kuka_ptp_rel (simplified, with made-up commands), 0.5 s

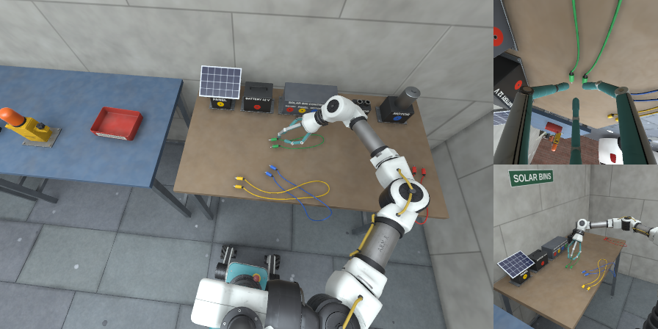R joints 98 35 -101 61 -52 68 22, 708 -60 75, 2 57 -82, -100 8 3, 32, tips 0 -22 200, 19 11 200, -19 11 200. Torso joints 264. Base. Camera 138 3 946, 41 8 -91, 18 -98 -1

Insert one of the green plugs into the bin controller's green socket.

PTP_REL {A1 -1.99, A2 -1.84, A3 0.44, A4 -2.81, A5 0.54, A6 -0.12, A7 -3.42}
GRIP(31.9)
